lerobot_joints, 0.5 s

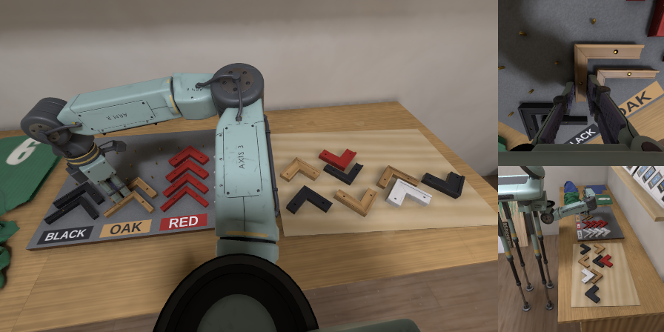R joints 12 107 -92 105 -74 83 138, 592 320 44, -1 0 -100, -72 -70 0, 23. Torso joints 621. Base. Head -8 50. Camera 232 -11 526, 64 -9 -77, -14 -99 0
{"j1.pos": 12.5, "j2.pos": 106.7, "j3.pos": -92.2, "j4.pos": 105.5, "j5.pos": -74.1, "j6.pos": 83.4, "j7.pos": 137.8, "grip.pos": 19, "t1.pos": 620.6, "forward.pos": 0.0, "left.pos": 0.0, "turn_left.pos": 0.0, "pan.pos": -8.1, "tilt.pos": 49.9}

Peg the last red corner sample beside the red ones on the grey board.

{"j1.pos": 13.4, "j2.pos": 108.8, "j3.pos": -89.5, "j4.pos": 105.2, "j5.pos": -71.9, "j6.pos": 85.5, "j7.pos": 136.2, "grip.pos": 35, "t1.pos": 620.6, "forward.pos": 0.0, "left.pos": -0.1, "turn_left.pos": 0.0, "pan.pos": -8.0, "tilt.pos": 49.9}
